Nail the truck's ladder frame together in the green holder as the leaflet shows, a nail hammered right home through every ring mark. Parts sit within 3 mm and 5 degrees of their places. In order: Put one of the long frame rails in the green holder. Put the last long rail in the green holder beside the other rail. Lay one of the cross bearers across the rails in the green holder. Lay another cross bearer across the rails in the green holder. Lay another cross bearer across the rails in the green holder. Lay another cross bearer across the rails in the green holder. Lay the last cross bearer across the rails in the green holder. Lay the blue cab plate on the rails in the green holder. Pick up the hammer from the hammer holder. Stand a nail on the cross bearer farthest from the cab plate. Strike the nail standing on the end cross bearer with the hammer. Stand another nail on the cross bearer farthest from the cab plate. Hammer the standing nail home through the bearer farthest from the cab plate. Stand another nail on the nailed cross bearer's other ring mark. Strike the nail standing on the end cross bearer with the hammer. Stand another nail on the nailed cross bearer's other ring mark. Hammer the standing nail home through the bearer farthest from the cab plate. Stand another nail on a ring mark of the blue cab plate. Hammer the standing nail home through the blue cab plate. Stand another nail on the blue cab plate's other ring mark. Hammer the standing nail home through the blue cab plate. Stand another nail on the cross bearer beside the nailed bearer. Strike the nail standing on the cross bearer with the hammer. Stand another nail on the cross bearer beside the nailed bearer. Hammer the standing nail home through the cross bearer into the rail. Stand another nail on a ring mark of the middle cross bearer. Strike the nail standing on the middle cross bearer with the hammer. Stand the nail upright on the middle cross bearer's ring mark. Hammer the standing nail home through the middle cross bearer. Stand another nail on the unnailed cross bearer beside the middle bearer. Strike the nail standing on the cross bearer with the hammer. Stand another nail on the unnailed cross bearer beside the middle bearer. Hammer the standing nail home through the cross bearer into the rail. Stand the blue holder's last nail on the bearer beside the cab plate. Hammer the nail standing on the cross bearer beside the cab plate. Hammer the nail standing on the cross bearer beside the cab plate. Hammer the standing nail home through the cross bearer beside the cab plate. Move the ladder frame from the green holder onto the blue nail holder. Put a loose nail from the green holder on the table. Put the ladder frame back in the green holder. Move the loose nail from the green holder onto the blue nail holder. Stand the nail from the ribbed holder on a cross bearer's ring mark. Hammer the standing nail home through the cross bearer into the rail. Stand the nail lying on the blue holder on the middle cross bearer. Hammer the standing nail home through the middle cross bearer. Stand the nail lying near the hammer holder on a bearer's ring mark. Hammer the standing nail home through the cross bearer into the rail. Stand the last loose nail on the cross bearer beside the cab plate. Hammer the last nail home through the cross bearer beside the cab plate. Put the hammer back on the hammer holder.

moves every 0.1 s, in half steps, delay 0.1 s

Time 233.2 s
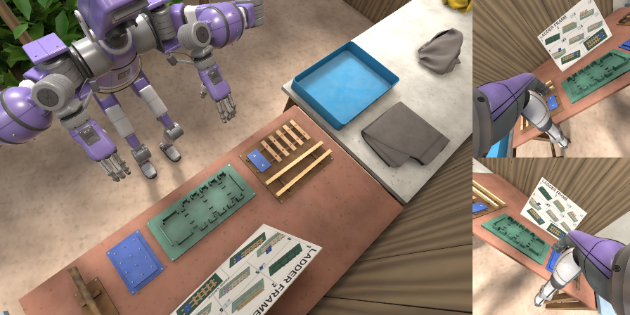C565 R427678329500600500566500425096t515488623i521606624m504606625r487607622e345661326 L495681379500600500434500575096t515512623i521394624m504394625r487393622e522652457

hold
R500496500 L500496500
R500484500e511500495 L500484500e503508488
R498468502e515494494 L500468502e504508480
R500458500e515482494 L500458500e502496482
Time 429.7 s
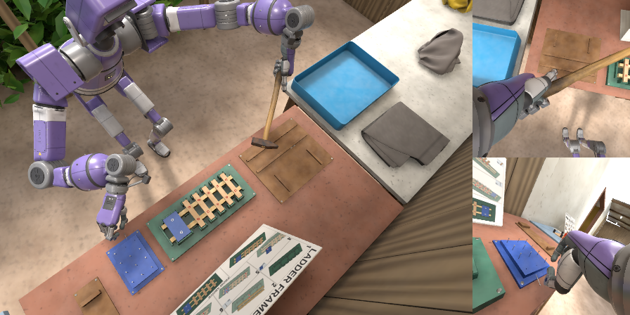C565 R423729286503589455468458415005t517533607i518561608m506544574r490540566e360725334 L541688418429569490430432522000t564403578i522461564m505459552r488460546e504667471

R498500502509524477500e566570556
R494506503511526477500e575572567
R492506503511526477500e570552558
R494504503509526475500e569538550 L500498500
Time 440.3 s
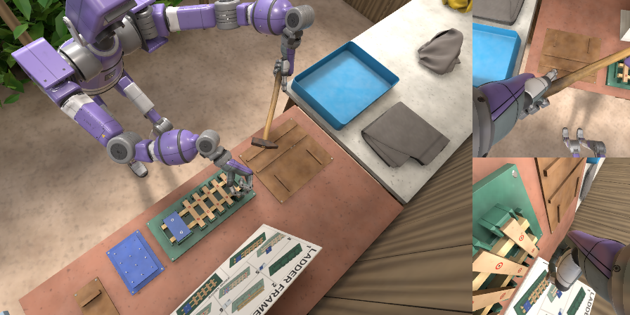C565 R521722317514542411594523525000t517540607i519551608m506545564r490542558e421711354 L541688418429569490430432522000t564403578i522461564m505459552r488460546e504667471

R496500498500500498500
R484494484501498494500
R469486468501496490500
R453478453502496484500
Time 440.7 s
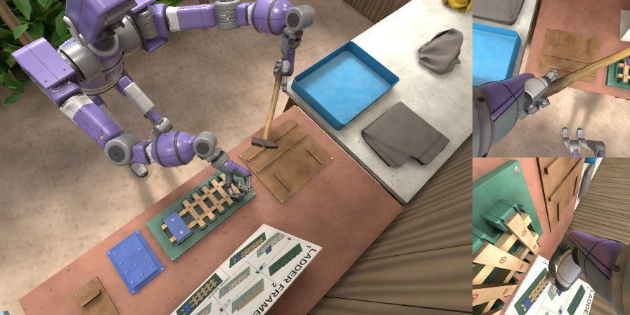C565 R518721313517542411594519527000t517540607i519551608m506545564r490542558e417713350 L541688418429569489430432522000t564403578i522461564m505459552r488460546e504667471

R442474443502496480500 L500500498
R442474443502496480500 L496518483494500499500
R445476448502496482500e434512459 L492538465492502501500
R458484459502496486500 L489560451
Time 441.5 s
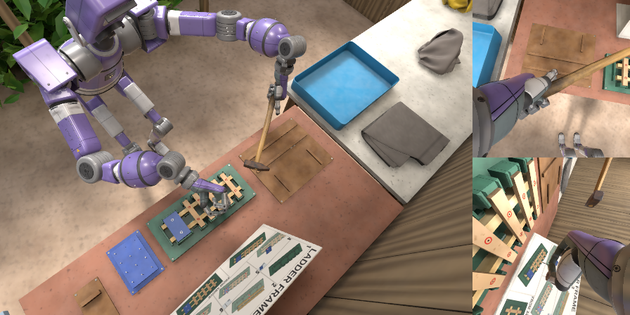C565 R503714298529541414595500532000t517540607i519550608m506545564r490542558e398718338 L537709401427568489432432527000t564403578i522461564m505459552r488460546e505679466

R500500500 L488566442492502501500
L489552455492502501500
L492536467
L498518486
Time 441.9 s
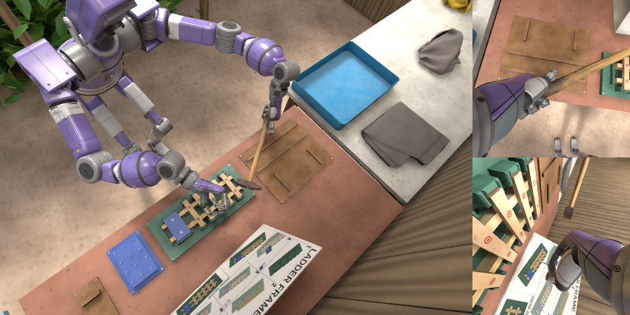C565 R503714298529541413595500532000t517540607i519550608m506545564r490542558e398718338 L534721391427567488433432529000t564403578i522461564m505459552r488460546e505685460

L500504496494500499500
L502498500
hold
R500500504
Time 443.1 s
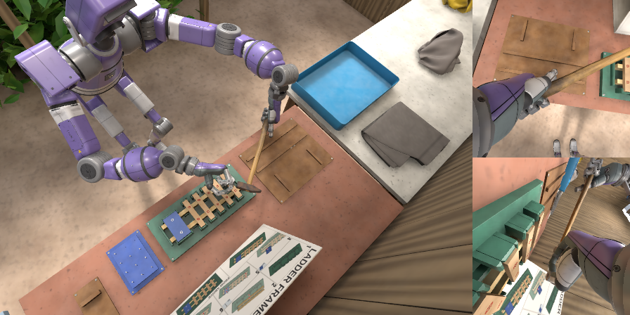C565 R511719321555518419583496556000t517540607i519550608m506545564r490542558e393729343 L534721390427567488433432530000t564403578i522461564m505459552r488460546e505685460

R533532526
R531534511498496498500
R520528502
R508524499 L500500500
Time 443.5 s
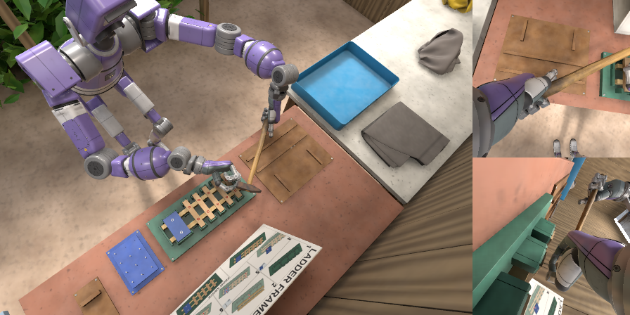C565 R517725324559515421580496559000t517540607i519550608m506545564r490542558e397731348 L535721390427567488433432530000t564403578i522461564m505459552r488460546e505685460

R502520500 L500512500496500502500
R500522500 L502522502
R498520498 L498524502
L492518501e504504517
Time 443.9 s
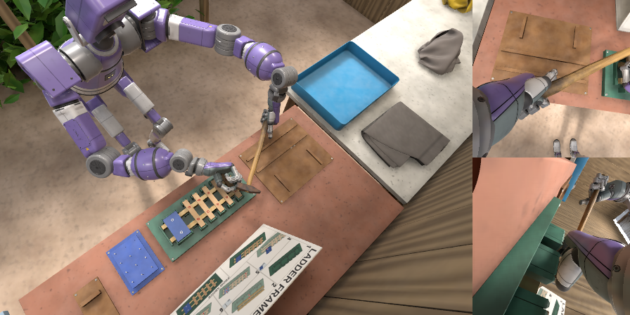C565 R518728325560514421580495560000t516541607i519551608m506545564r490542558e397733349 L534725391427567488433432530000t564403578i522461564m505459552r488460546e505687461

L488514503e504504521
R498506496 L488510503e504508521
L494514501e503510512
L498512500498498500500e502508504
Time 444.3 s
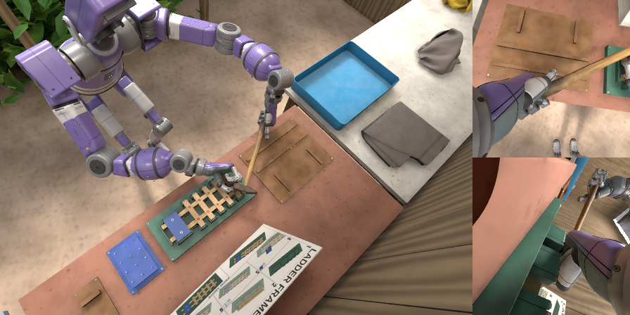C565 R518728325560514421580495560000t516541607i519551608m506545564r490542558e397732349 L532729391427567488433432530000t564403578i522461564m505459552r488460546e505688464

L500506500500498498500e502502500
L500504500500500496500e504500500
Le502500498
Rt503502498
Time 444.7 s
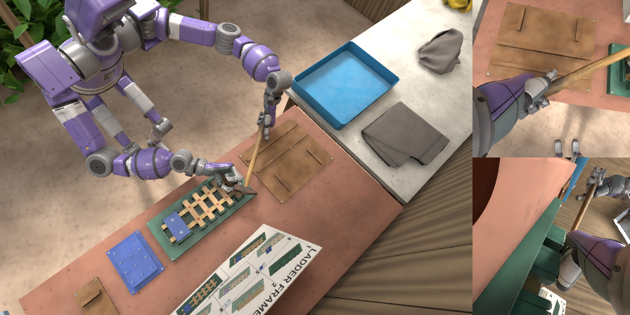C565 R518728325560515421580495560000t516541607i519551608m506545564r490542558e397732349 L532730391428569489431433528000t564403578i522461563m505459552r488460547e505688464

L500498500498500500500
hold
L502498500
L506492497496502502500
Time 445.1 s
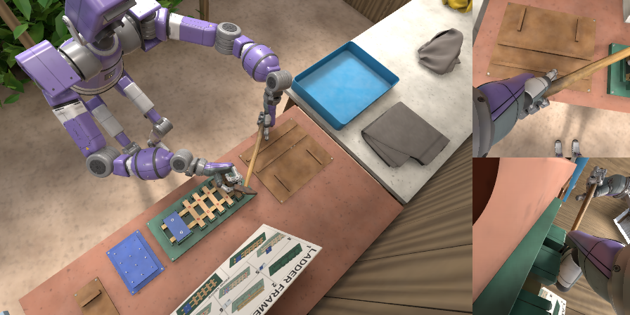C565 R518728325560514421580495560000t516540606i519551608m506545564r490542558e397732349 L532730392428569489431433528000t564403578i522461563m505459552r488460547e505688464

L513484495491502505500
L523484492
L529488491
L521496492
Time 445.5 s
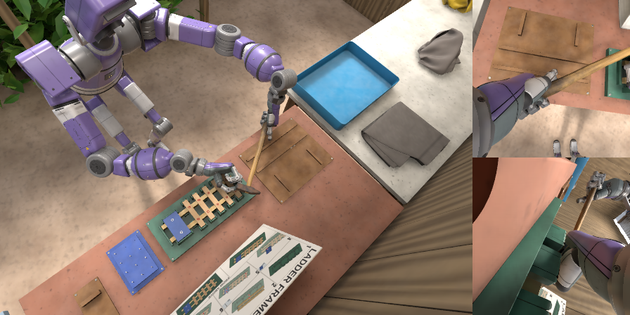C565 R518728325560514421580495560000t516540606i519551608m506545564r490542558e397732349 L536727390426567488433432530000t564403578i522461564m505459552r488460546e504686458

hold
hold
hold
R496502498
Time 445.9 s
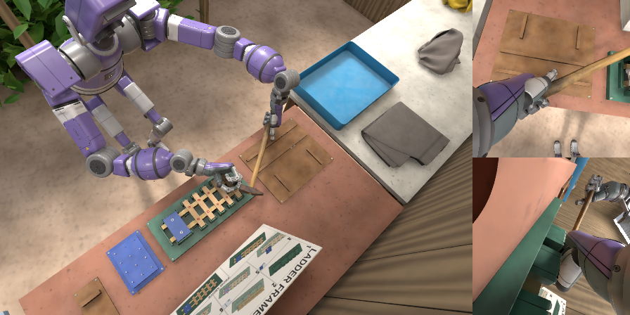C565 R518728325560514421580495560000t516540606i519550608m506545564r490542558e397732349 L537727390427567488433432530000t564403578i522461564m505459552r488460546e504686457

R496498498
R498494498
R498492498
hold
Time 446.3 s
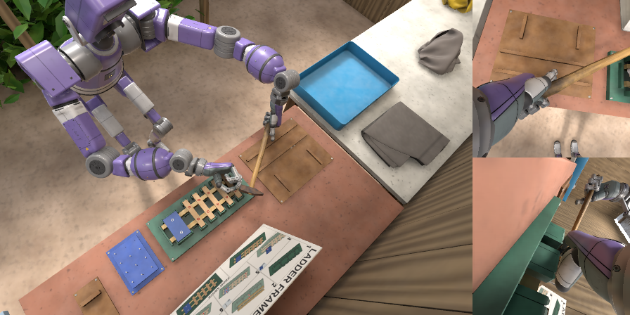C565 R517727324559515421580496559000t517539606i519550608m506545564r490542558e397732349 L537727390427567488433432530000t564403578i522461564m505459552r488460546e504686457

hold
hold
R504500500
R506502503
R504504502
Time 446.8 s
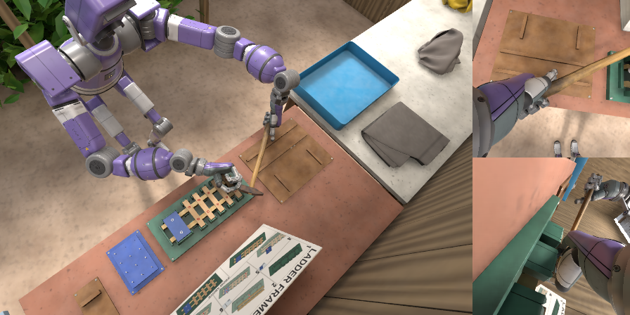C565 R518727324559515421580496559000t517539606i519550608m506545564r490542558e398732349 L537727390427567488433432530000t564403578i522461564m505459552r488460546e504686457

R502506500
R500506500
R500506502
hold
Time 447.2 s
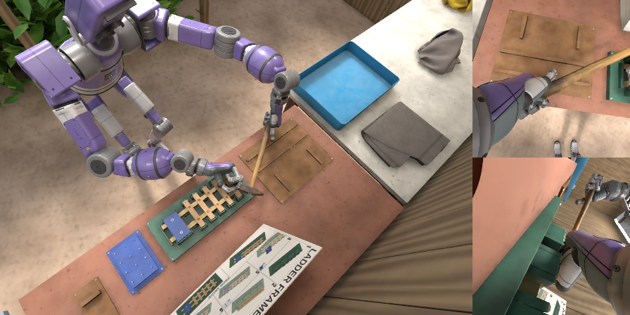C565 R518728325559515421580496559000t516539606i519550608m506545564r490542558e398732349 L537727390427567488433432530000t564403578i522461564m505459552r488460546e504686457

hold
R498504500
R496504498
R494504497
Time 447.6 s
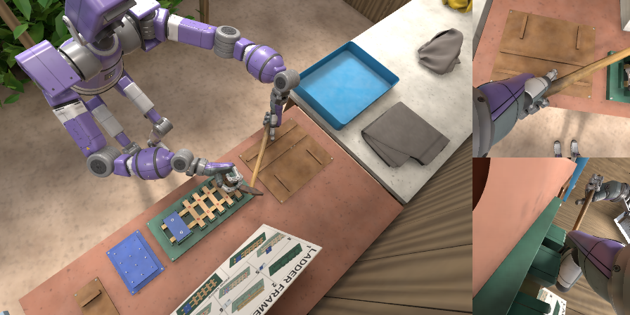C565 R518728325559515421580496559000t516539606i519550608m506545564r490542558e398732349 L537727390427567488433432530000t564403578i522461564m505459552r488460546e504686457

R494506497
R494506499
hold
hold
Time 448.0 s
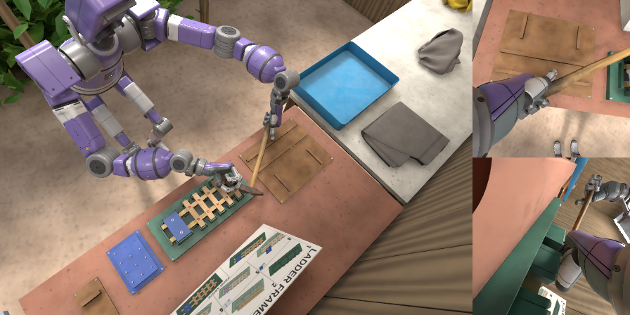C565 R518728325559515421580495559000t516540606i519550608m506545564r490542558e397732349 L537727390427567488433432530000t564403578i522461564m505459552r488460546e504686457

hold
R500500500 L502492500
R500496500 L502486500
R500488500 L500480500
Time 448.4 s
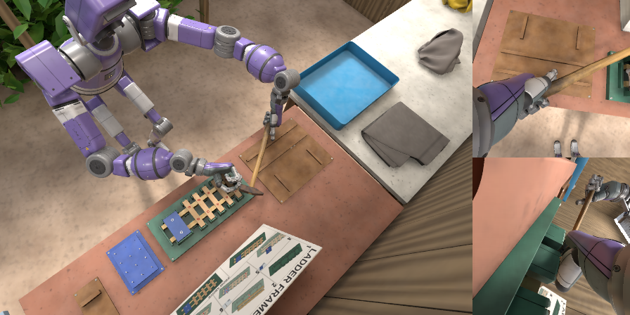C565 R518728324559515421580496559000t517539606i519550608m506545564r490542558e397732349 L537726390427567488433432530000t564403578i522461564m505459552r488460546e504685457

R500480500 L500478500
R500476500 L502480500
R500476500 L502482500
R500482500t503504499i501497498 L500488500
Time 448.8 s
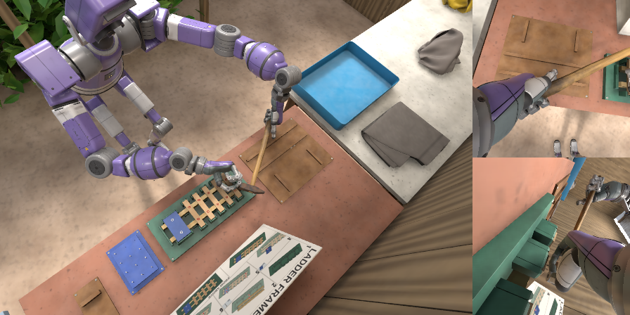C565 R518723324559515421580496559000t517539606i519550608m506545564r490542558e398730347 L537722390427567488433432530000t564403578i522461564m505459552r488460546e504683456

L500494500
hold
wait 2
Rt502503499i500497498
Rt502502499i500498498m500499501r500500501
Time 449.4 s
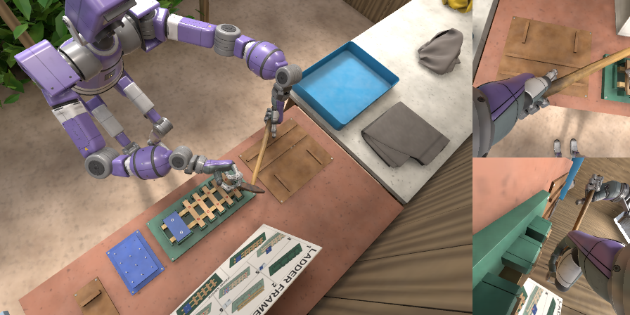C565 R518722324559515421580496559000t517540607i520550608m506545564r490542558e398730347 L537721390427567488433432530000t564403578i522461564m505459552r488460546e504683456

Rm500499502
Rr500500502
Rt501502499i500498499m500500502
Rm500500502
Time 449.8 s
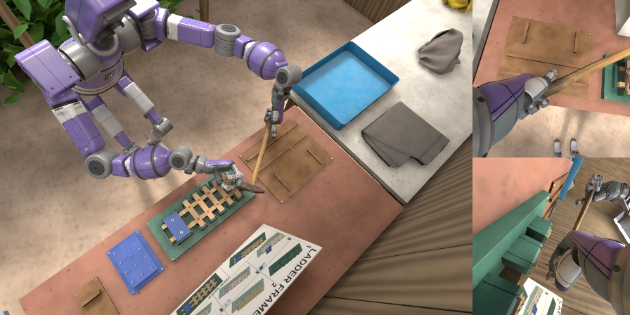C565 R518723324559515421580496559000t517540606i520551608m506544566r490542559e398730347 L537721390427567488433432530000t564403578i522461564m505459552r488460546e504683456

Rr500499501
hold
Rm500500501
Rr500500501
Rt501501499i500499499m500500501
Rm500500502r500500501
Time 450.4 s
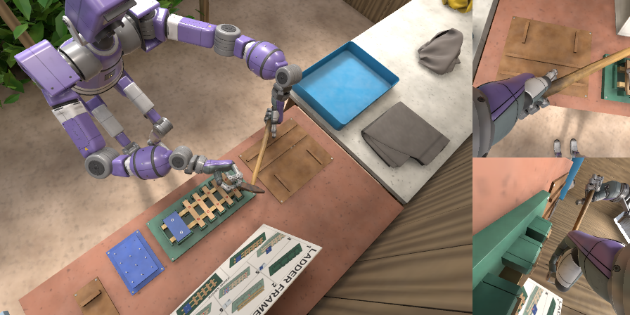C565 R518723324559515421580496559000t517540606i519551608m507544568r490541561e398730347 L537721390427567488433432530000t564403578i522461564m505459552r488460546e504683456

Rr500500501
Rr500500501
Rt501501500i500499500r500500501
Rm500500501
Rr500500501
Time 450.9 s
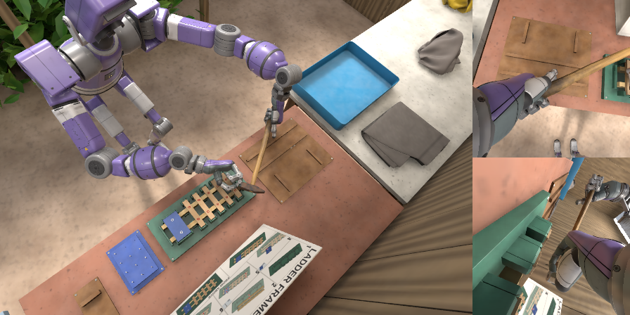C565 R518723324559515421580496559000t517540606i519551608m507543570r490541562e398730347 L537721390427567488433432530000t564403578i522461564m505459552r488460546e504683456

hold
hold
R500506502t502502499i501498499
R502514502t502503498i501497498m500500498r500500498
R502518502r500500497
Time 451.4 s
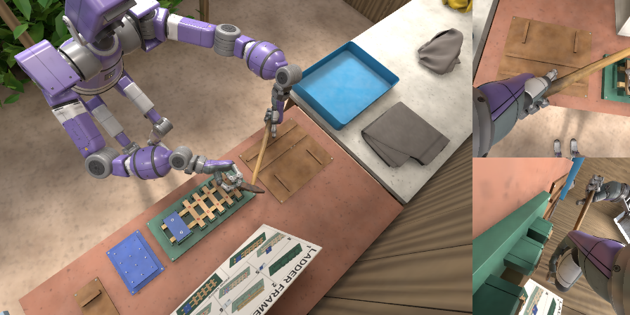C565 R518724325559515421580496559000t517540606i520550608m507543570r490541563e398730348 L537721390427567488433432530000t564403578i522461564m505459552r488460546e504683456

R502518500m500500497
R500516500t501503499m500501498
R500512500
R500508500
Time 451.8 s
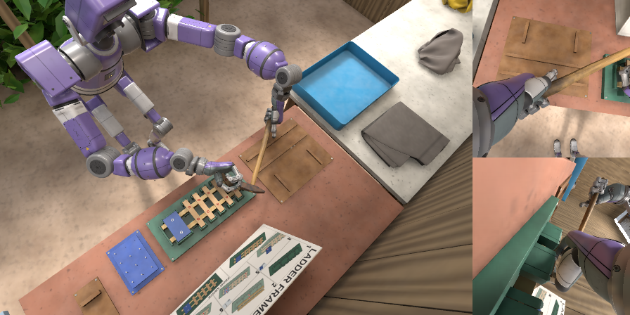C565 R518727325559515421580496559000t517540606i520550608m507544567r490541560e398732349 L537721390427567488433432530000t564403578i522461564m505459552r488460546e504683456

R500506500
Rm500500499r500501499
hold
hold
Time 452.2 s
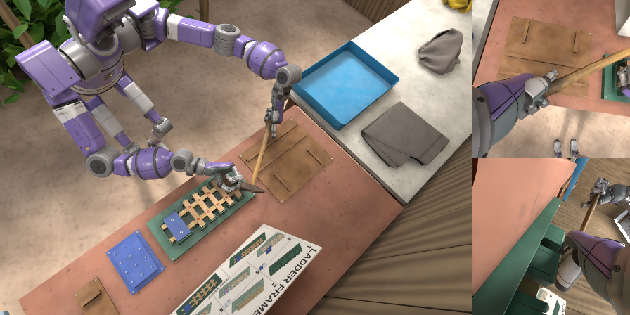C565 R518728325559515421580496559000t517540606i520550608m507544566r490542559e398732349 L537721390427567488433432530000t564403578i522461564m505459552r488460546e504683456

L496512504
L491524509
L489524511
R498502500 L489516507
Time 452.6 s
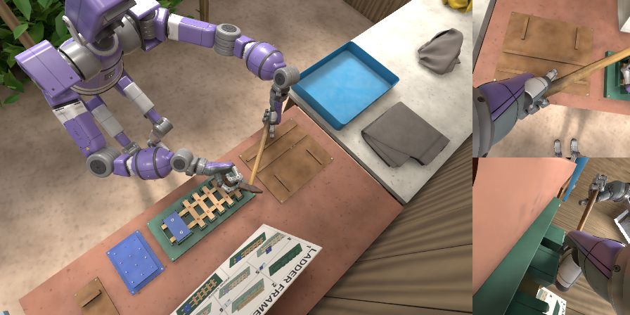C565 R518728325559515421580496559000t517540606i520550608m507544566r490542559e398732349 L536725392427567488433432529000t564403578i522461564m505459552r488460546e504686460

L487514505
L488514503
L494514503
L498512500496500500500
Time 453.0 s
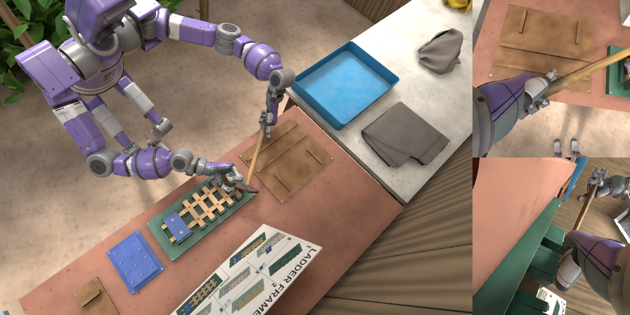C565 R518728325559515421580496559000t517540606i520550608m507544566r490542559e397732349 L533729392427567488433432530000t564403578i522461564m505459552r488460546e505689464

L500508500500498498500
L500502500502500496500
hold
hold
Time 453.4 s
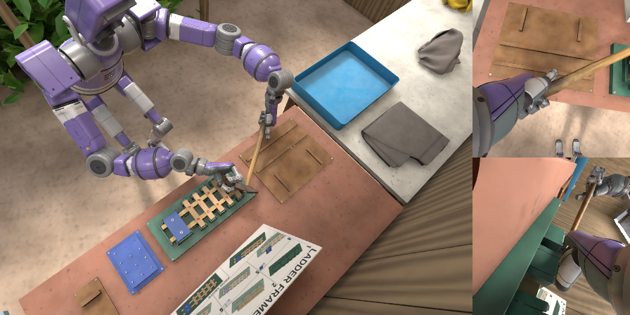C565 R518728325559515421580496559000t517540606i520551608m507544566r490542559e397732349 L533730393428569489432433528000t564403578i522461563m505459552r488460547e505689463

Rt502502499i500498499
Rt501501500i500499500
Rt500499500i500501500
Rt500498500
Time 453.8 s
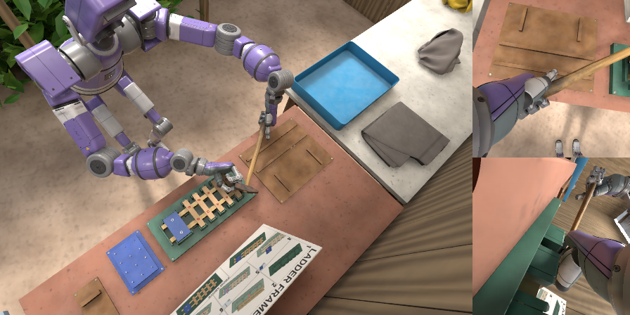C565 R518728325559515421580496559000t517540607i520551608m507544566r490542559e397732349 L533730393428568489432433528000t564403578i522461563m505459552r488460547e505689464

Rt500497500i500502500
Rt500497500i500503500
Rt500494500i499508500m500500501r500500501
Rt500493500i498511500m500499504r500499504
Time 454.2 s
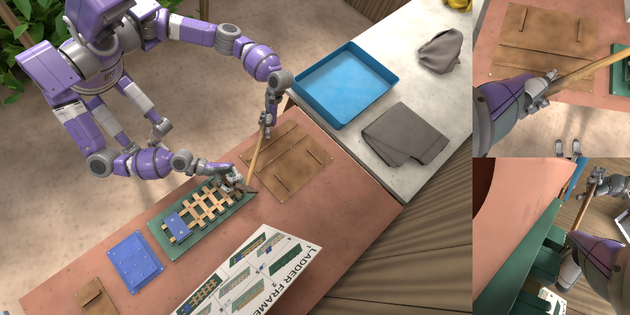C565 R518728325559515421580496559000t517536606i520555608m507544566r490542559e397732349 L533730393428569489432432528000t564403578i522461563m505459552r488460546e505689464

Ri499509500m500500506r500499505 L500498498
Rt501498500i499505500m500500506r500499505 L500498498498500498500
Rr500499503
Ri499500500
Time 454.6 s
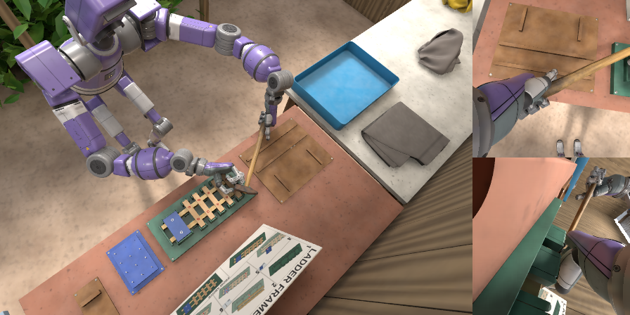C565 R518728325559515421580496559007t518531606i518564608m507544573r490541565e397732349 L533730392429569490431433527000t564403578i522461563m505459552r488460546e505689463

Rm499500501
Rr500500501
R500500500i500499500
R498500502
R488496517
R479486530 L498498498
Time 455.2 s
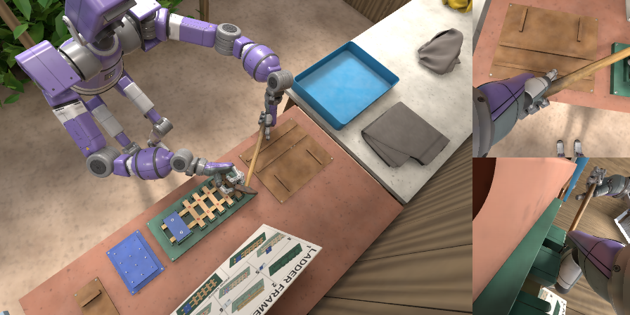C565 R518728325559515421580496559007t518531606i518563608m506544574r490540566e397733350 L533730392429569490431433527000t564403578i522461563m505459552r488460546e505689463

R481460526 L496498498
R487438507 L494496495
R491444469 L496498498496500502500
R491468437 L496498498
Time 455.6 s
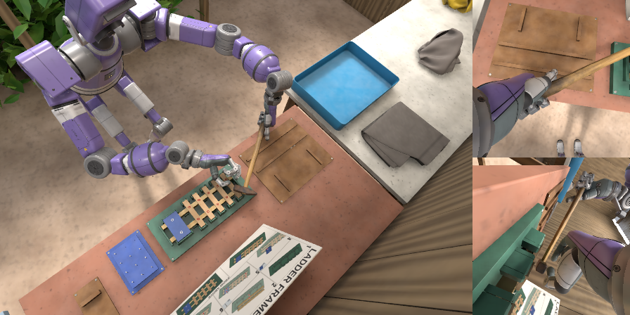C565 R514719329559515421580496559007t518531606i518563608m506544574r490540566e395730346 L532730392429569491431433527000t564403578i522461564m505459552r488460546e505689463

R491490437
R493504455
R498508480
R501502494
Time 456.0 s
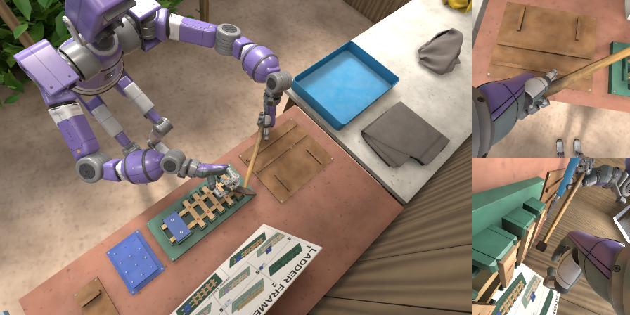C565 R512717317559515421580496559007t518531606i518563608m506544574r490540566e393726341 L532730392428569491431432527000t564403578i522461564m505459552r488460546e505689463

hold
hold
R485480508
R472460519t499502500i500498500
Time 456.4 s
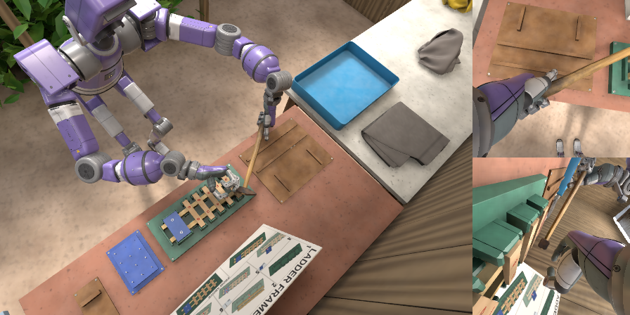C565 R512716317559515421580496559007t518531606i518563608m506544574r490540566e392725340 L532730392428569491431432527000t564403578i522461564m505459552r488460546e505689463

R459454528504500504500t500502499i501497499r500500499
R452458535511498509500t500501500i500498500r499500500
R449472543518498516500t500501499i500498499r500500499
R444486548524496523500t500500501i500499500r500500501 L502496500
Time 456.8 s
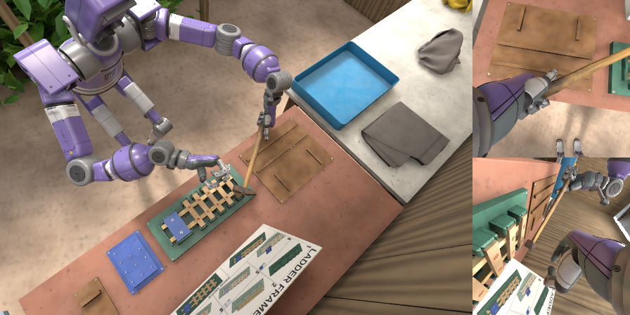C565 R502708325559524423580497560004t518533606i518561608m506544574r490540566e387722336 L532730392428569490431432527000t564403578i522461564m505459552r488460546e505689463

R442494550527494527500t500501499i500498499r501500500 L506478501
R444496550529494527500t500502499i500497499m500500497r500500497 L510458503
R444498550529496527500t500499500i500500501m500500501r499500500 L510448515
R446498550529496527500t500499501i500501501r500500501 L505448531494500501500
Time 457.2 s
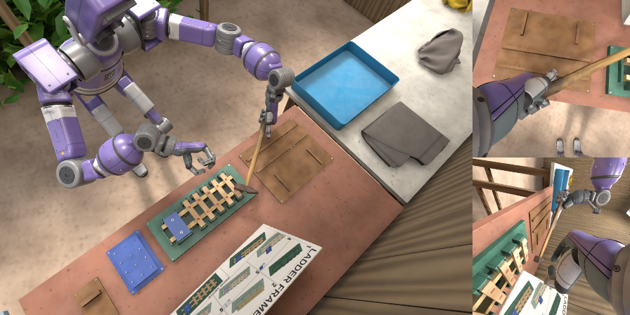C565 R489708335554549432578500563002t518534605i518559607m506544572r490540564e384717332 L534723393428569490431432527000t564403578i522461564m505459552r488460546e505685463

R446498550529496527500m500500502 L492454557e507484565
R446498548529496527500 L479460580494500501500
R446498548529494529500 L476466594
R448498549529494527500 L474466594494500503500
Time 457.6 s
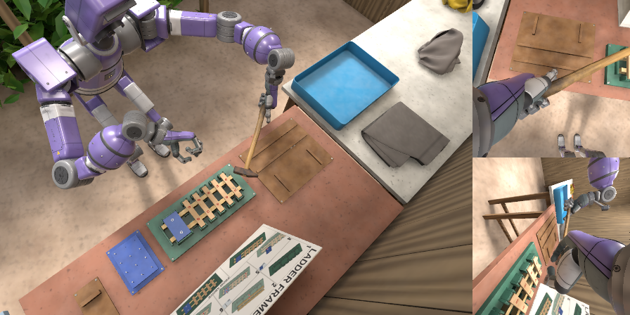C565 R477708347545572447575502566004t518533606i518561608m506543574r490540566e384712330 L530714408428569489431433528000t564403578i522461564m505459552r488460546e505683480

R449500547529496527500 L474468592
R448498549529496527500 L474466594494502503500
R449498547529496527500 L474468592494502503500
R453500543525496525500 L477472582
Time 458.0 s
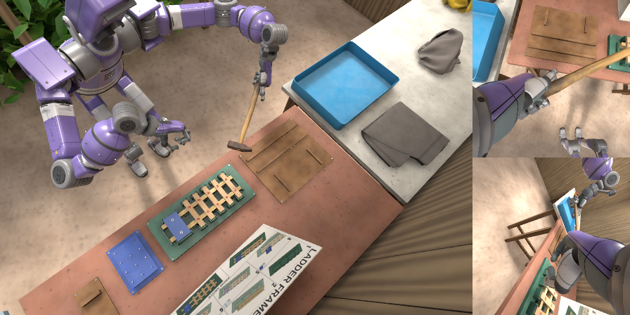C565 R465709357531588464572503569004t518533606i518561608m506543574r490540566e385710329 L524707428428568488432433529000t564403578i522461564m505459552r488460546e500683499

R462500534520496520500 L483478565496500504500
R475500523515498514500 L489484543
R489500513509498507500 L494490521
L497496508496502502500
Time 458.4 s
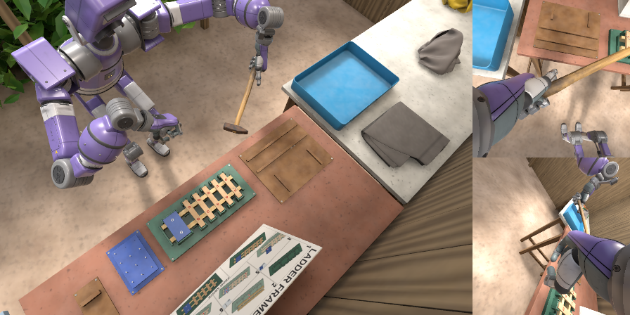C565 R459709363522594475571503571004t518533606i518561608m506543574r490540566e385709329 L521704438427567488433432529000t564403578i522461564m505459552r488460546e497682507

R500500500502500502500
hold
R500500500
B506497503
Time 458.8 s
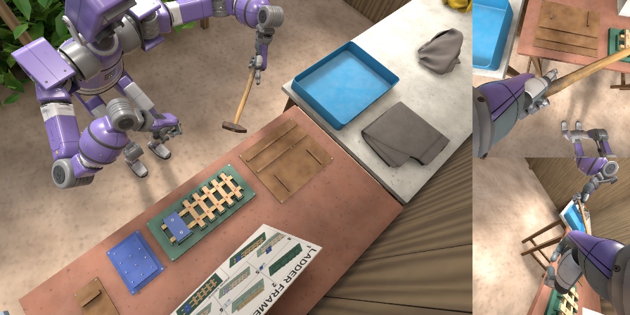C565 R459709363521595475570503571004t518533606i518561608m506543574r490540566e385709329 L521704438427567488433432530000t564403578i522461564m505459552r488460546e497682507

B516492509
B528486516
B539482521
B547478525
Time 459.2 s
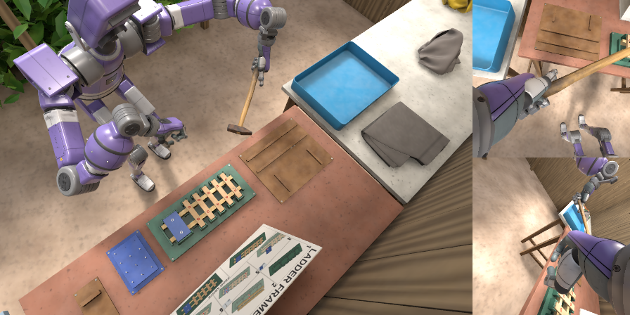C565 R467709356522595476567503574004t518533606i518561608m506543574r490540566e395709318 L526704433427567485432432527000t564403578i522461564m505459552r488460546e499682501

B553476529
B557474532
B559473532
B557473531
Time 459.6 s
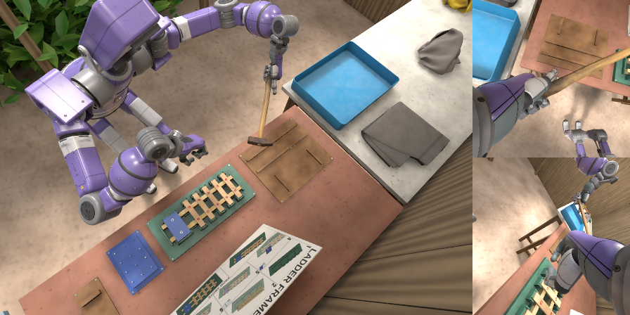C565 R487709340524595478561503580004t518533606i518561608m506543574r490540566e419709297 L539704423429567479430432521000t564403578i522461564m505459552r488460546e505682488

B553475530
B546479526
B538482521
B529486516
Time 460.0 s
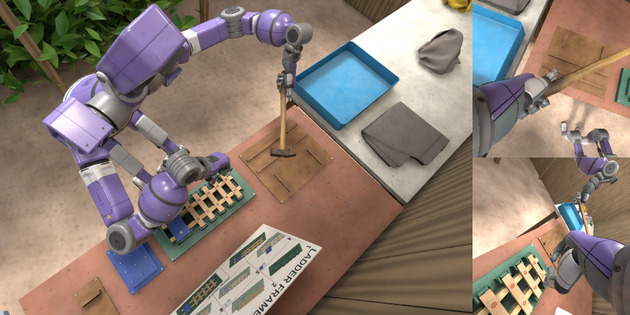C565 R505709328525595480554503584004t518533606i518561608m506543574r490540566e440709279 L550704415431567473428432515000t564403578i522461564m505459552r488460546e512682477

B517492510
B507497504
hold
hold
